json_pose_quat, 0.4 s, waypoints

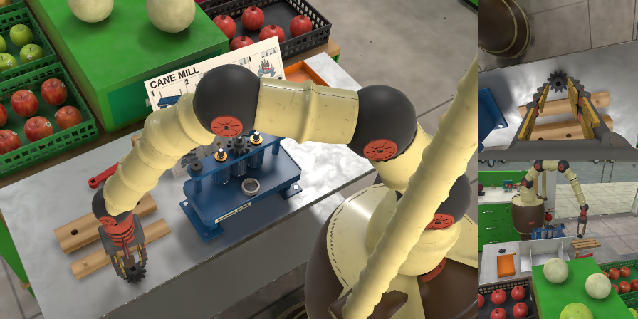R 417 477 57, 0 0 -100, 18 98 0, 43. Base. Camera -171 591 1233, 48 -36 -80, -56 -83 3
{"arm": {"position": [0.417, 0.477, 0.057], "rotation": [0.001, -0.092, -0.996, 0.001], "gripper": 0.043}, "base": [0.000, 0.000, 0.000]}

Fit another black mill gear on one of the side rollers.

{"arm": {"position": [0.416, 0.477, 0.031], "rotation": [0.001, -0.091, -0.996, 0.001]}}
